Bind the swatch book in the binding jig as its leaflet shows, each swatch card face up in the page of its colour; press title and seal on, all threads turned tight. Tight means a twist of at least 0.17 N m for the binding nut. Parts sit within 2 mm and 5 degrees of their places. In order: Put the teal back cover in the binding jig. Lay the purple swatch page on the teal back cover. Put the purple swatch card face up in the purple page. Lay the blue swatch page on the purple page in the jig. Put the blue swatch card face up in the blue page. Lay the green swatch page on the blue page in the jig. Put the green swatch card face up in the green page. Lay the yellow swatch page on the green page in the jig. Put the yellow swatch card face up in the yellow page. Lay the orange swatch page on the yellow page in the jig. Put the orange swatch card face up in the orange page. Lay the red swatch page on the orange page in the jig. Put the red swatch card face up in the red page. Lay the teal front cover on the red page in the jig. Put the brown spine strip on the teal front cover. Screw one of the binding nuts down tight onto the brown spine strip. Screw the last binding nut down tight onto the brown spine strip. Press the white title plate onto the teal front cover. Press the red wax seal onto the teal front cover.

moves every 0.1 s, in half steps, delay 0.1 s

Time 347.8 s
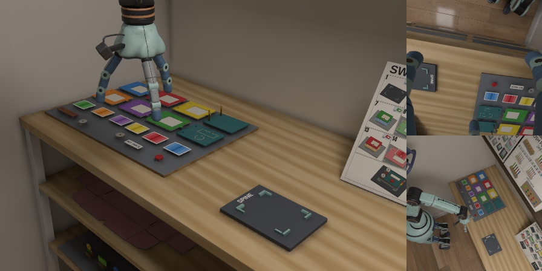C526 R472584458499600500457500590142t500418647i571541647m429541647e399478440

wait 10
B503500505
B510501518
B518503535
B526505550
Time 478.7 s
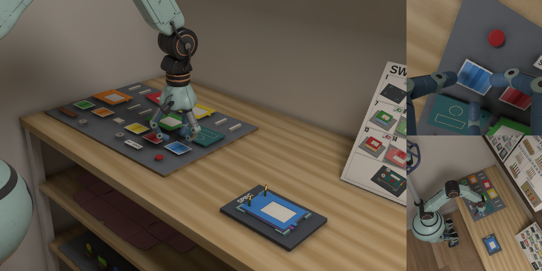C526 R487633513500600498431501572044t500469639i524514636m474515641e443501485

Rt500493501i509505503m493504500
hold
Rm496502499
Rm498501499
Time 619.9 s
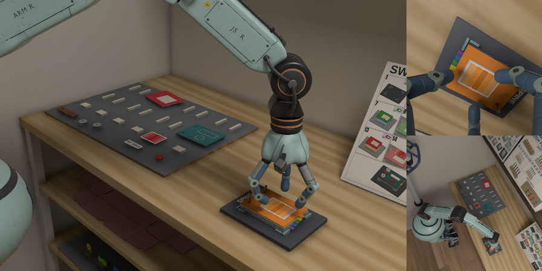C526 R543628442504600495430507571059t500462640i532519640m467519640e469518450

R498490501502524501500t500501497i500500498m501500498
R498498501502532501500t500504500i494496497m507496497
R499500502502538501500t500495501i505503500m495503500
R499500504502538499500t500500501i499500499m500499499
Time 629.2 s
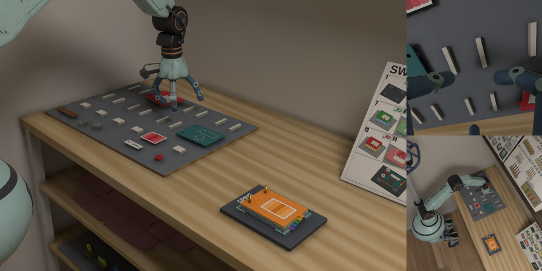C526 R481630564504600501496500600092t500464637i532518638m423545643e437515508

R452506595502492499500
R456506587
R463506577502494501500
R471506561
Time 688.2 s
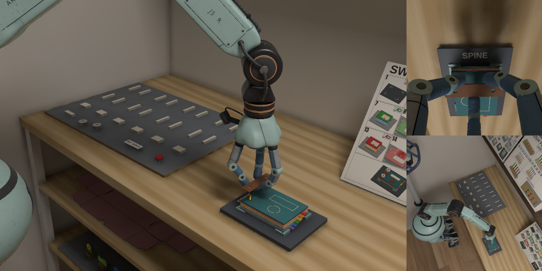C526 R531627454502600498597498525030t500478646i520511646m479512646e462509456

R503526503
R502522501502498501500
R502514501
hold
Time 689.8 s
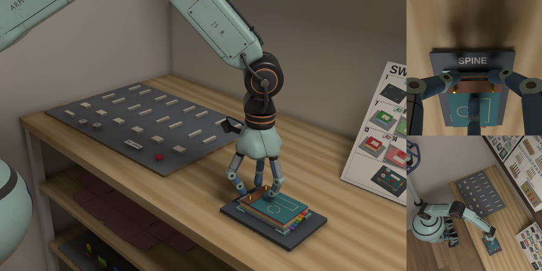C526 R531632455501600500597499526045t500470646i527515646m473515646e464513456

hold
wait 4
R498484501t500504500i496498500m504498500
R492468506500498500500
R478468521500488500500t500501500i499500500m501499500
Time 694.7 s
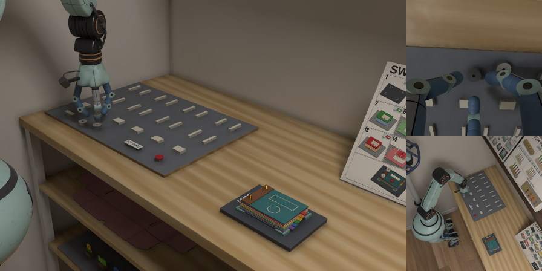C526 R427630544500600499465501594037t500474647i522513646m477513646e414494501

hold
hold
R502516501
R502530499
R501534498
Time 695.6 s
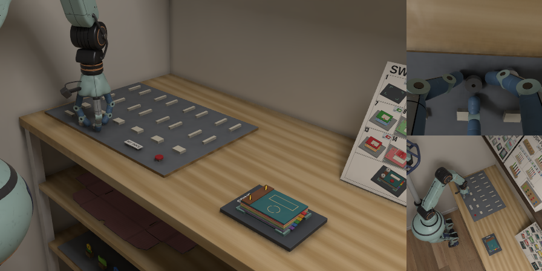C526 R428638544499600499466501594037t500474647i522513646m477513646e416499505

hold
hold
Rt500505500i496498500m504498500
hold
Rt500506500i496498500m504498500
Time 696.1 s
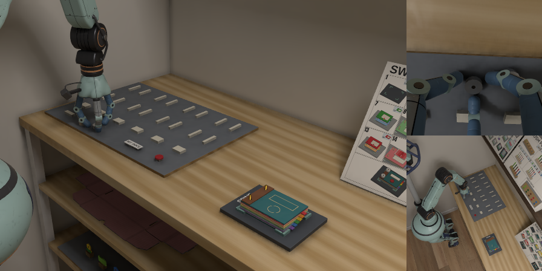C526 R428639544500600499465501594036t500475647i522513646m477513646e416499506

Rt500506500i496498500m504498500
Rt500505500i496498500m504498500
Rt500506500i496497500m504498500
Rt500506500i496497500m504497500
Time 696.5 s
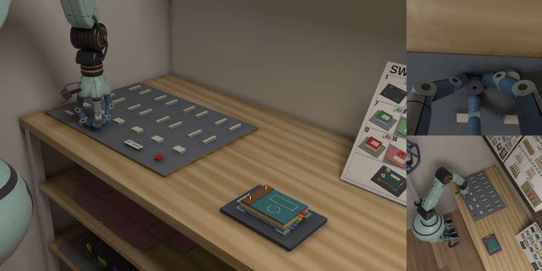C526 R428638544500600499465501594023t500482647i517510647m482510647e416499506

Rt500503499i497498499m503498499
R500502500t500505496i493496496m507496496
Rt500507496i491495495m509495495
hold
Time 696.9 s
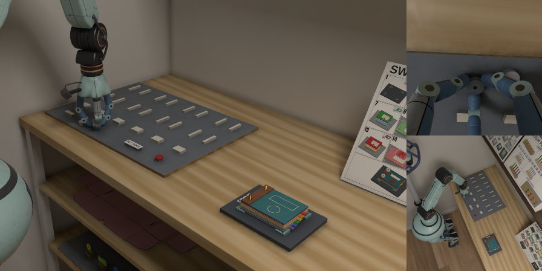C526 R428638544500600499465501594021t500484647i516510647m483510647e416499506

Rt500506497i492495496m507496496
hold
hold
R500496500
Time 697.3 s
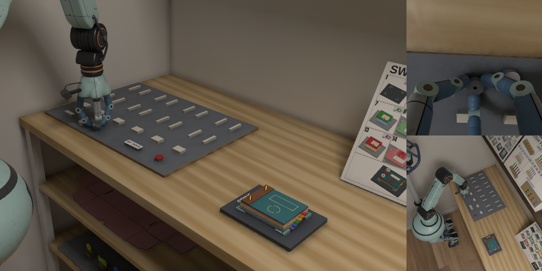C526 R428639544500600499465501594020t500484646i516509646m484510646e416499506

R500492500
R501486498
R502480499
R508462492500498500500
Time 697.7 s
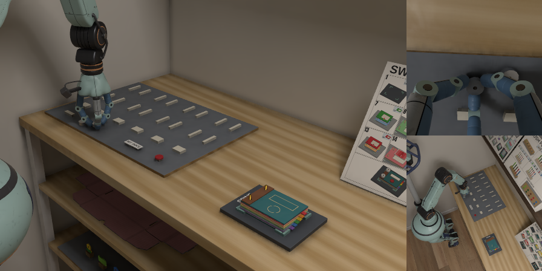C526 R428637544500600499465501594020t500484646i516509646m484510646e416498505

R519448482500494500500
R542454462500490500500
R561470442500484500500
R573486431500482500500
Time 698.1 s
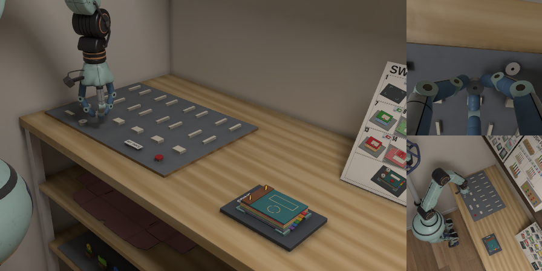C526 R433628539500600499461500592020t500484646i516509646m484510646e416491497

R578496426498480499500
R581502424498480499500
R581502424498480499500
R579500424498480499500
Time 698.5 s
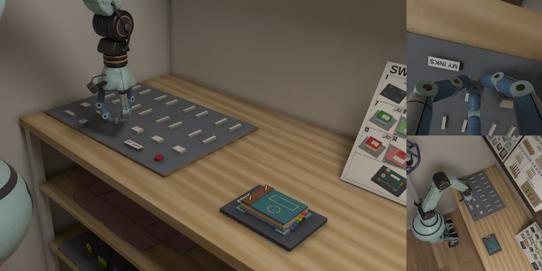C526 R449626524499600500448500586020t500484646i516509646m484510646e423489488

R579500424499480498500
R579502424499480498500
R579502424498480499500
R581502424498480499500
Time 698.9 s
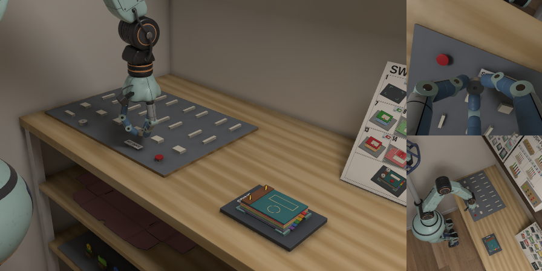C526 R467626508499600500436499577020t500484646i516509646m484510646e430489481

R581502424499480498500
R581500424499480498500
R578500426498482499500
R579502424498480499500
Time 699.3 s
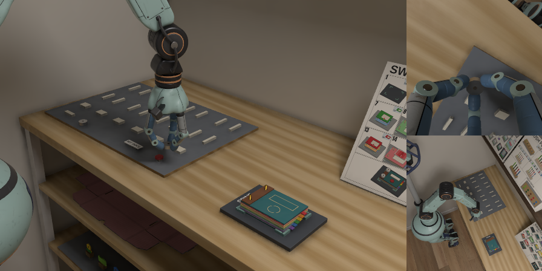C526 R484626491499600500425499566020t500484646i516509646m484510646e439492474

R581502424499480498500
R580500426499480498500
R578500426498480499500
R579502424498480499500
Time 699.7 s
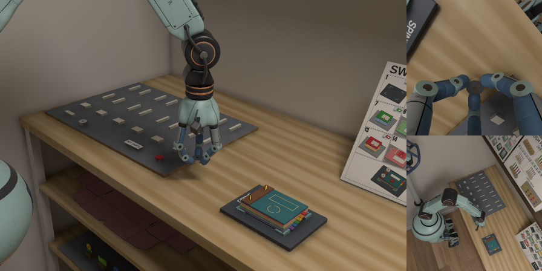C526 R502626475499600500416499554020t500484646i516509646m484510646e448497466

R576502425499482498500
R570500432501484498500
R561500442500484500500t500506498i491496496m506496498
R549500455498488499500
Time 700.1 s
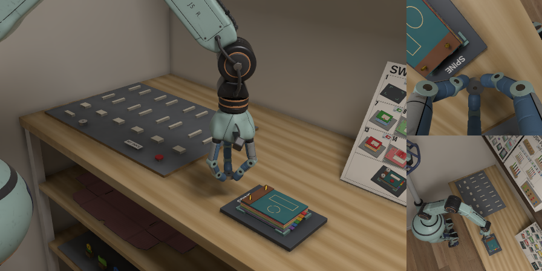C526 R519627459499600500409499541020t500484646i516509646m484510646e457503458

R534500468499492498500
R517500484
hold
hold
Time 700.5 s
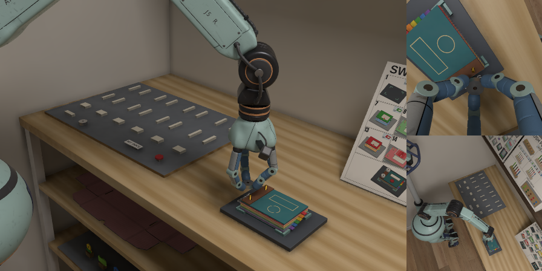C526 R527627452499600500406499535020t500484646i515510646m483509646e461508454

Ri492494495m508496496
hold
hold
R501500496
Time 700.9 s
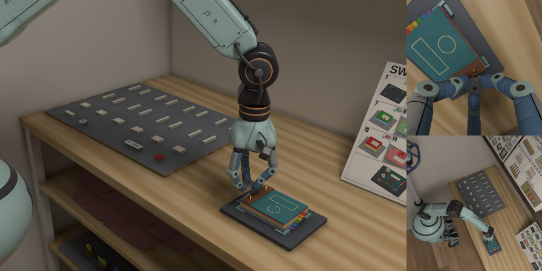C526 R527627452499600499406500535020t500484647i515509646m483509646e461508454

R502500492
R501500490
R501500490
R503500488
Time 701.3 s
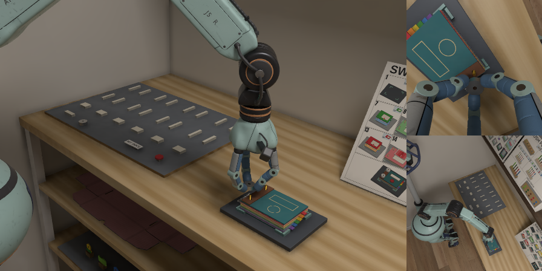C526 R527627450499600500406500535020t500484647i515509646m484509646e461508454

R503500488
R500502492
R501506496
R501508498
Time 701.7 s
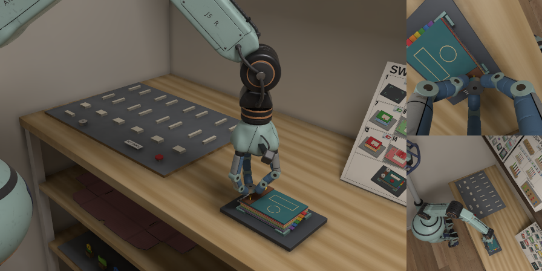C526 R527627448499600500406500535020t500484647i515509646m484509646e461508453

R500508500
R500510500
R500510500
R500508500
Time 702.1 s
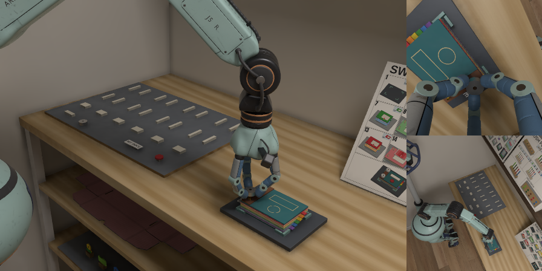C526 R527629448499600500406500535020t500484647i515509646m484509646e462509453

R500500500t500506497i492495496m506497498
hold
hold
hold
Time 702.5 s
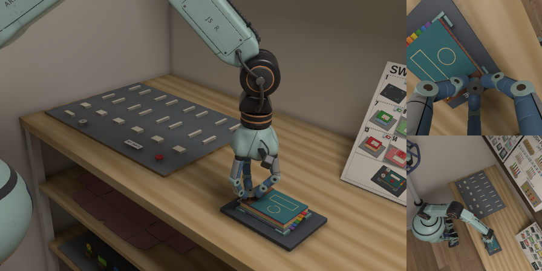C526 R528629448499600500406500535020t500484646i516509646m483510646e462509453

hold
hold
R500488500
R500478500
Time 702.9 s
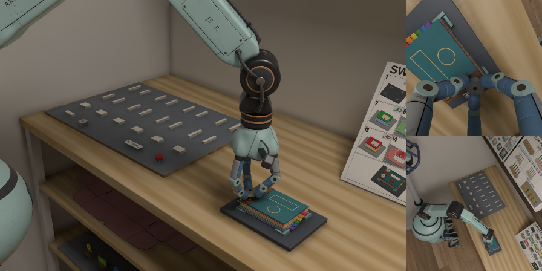C526 R527629448499600500406500535020t500484646i516509646m483510646e462509453

R500484500
Rm508496497
R500500500
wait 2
R500500508498498499500
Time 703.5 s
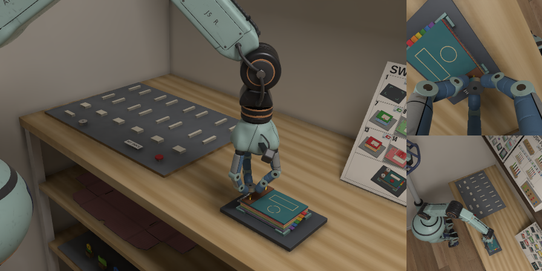C526 R527626448499600500406500535020t500484646i516509646m484510646e461508453

R498500514
R497500518
R498500516
R499500510
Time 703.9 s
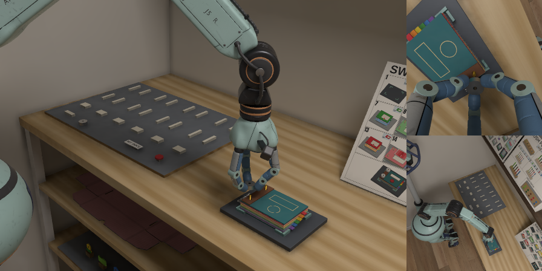C526 R527626451500600499406500534020t500484646i516509646m484510646e461507454

hold
hold
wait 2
R501500498
R500502494i492496497
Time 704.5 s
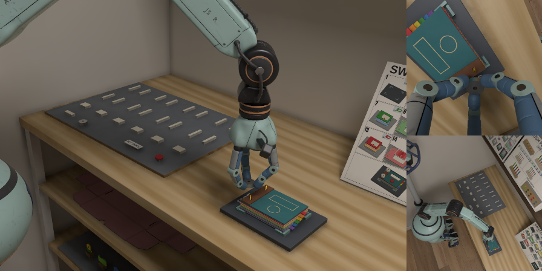C526 R527626452500600499406500534020t500484646i516509646m484510646e461507455

R501502490
R501500488
R501500488
R501502490
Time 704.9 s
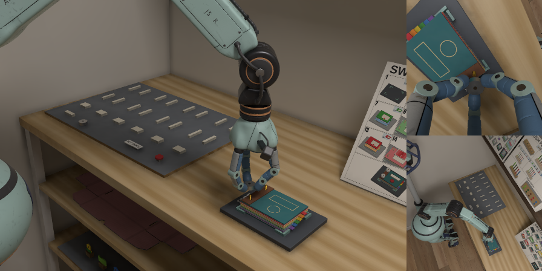C526 R527626450500600499406500534020t500484646i516510646m484510646e461507454

R502506492502500501500
R501508496
R501508498
R500508500
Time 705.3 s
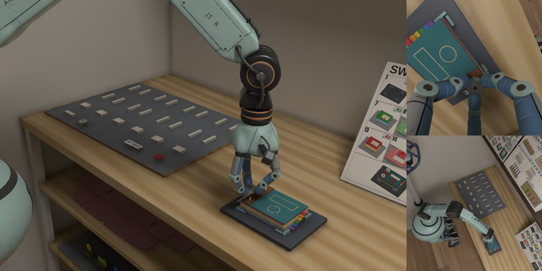C526 R527627448499600500406499534020t500484646i516510646m484510646e462508453

R500510500
R500510500
R500508500
R500500500
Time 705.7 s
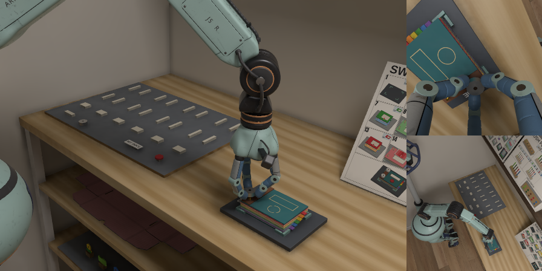C526 R527629448499600500406500534020t500484646i516510646m484510646e462509453

hold
hold
hold
hold
hold
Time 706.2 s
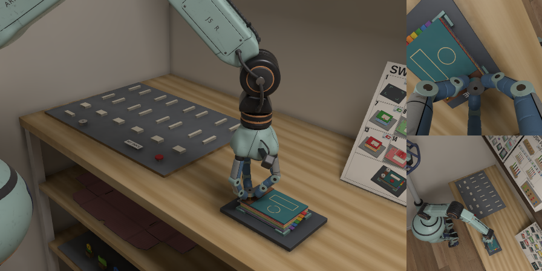C526 R527629448499600500406500534020t500484646i516510646m484510646e462509453

R500488500
R500478500
R500482500
hold
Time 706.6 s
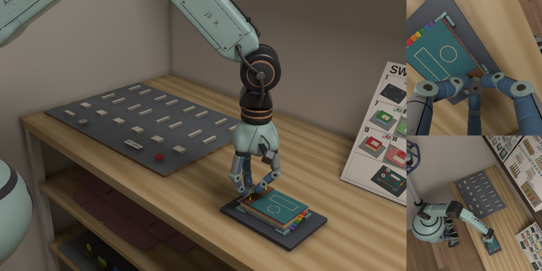C526 R527626448499600500406500534020t500484646i516510646m484510646e461508453

hold
hold
R496500514
R495500526498500499500
R497500520
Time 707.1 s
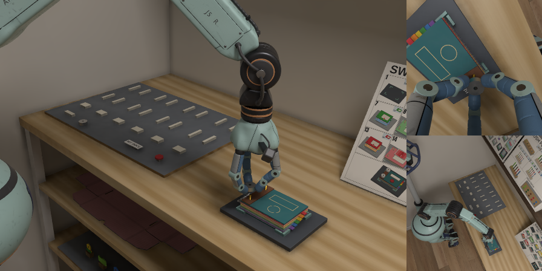C526 R527626449499600500406500534020t500484646i516510646m484510646e461507453

hold
Rt500505498m508495496
hold
hold
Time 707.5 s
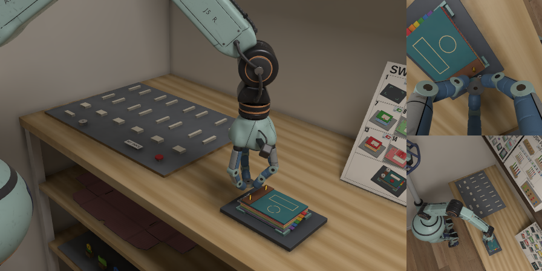C526 R527626452500600499406500534020t500484646i516510646m484510646e460507455

hold
R501500496
R503502490
R503502488502502499500
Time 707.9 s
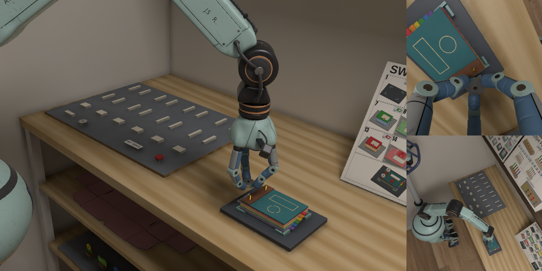C526 R527626451500600499406500534020t500484646i516510646m484509646e461507454

R503502488
R501502490500500500500
R501502490
R502506494
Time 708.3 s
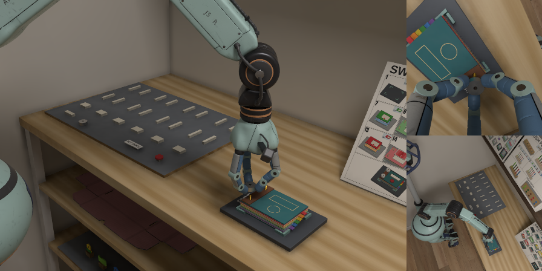C526 R527626449500600500406500535020t500484646i516510646m484509646e461508453

R501508498
R500510500t500505498i492495496m508497496
R500510500
R500510500
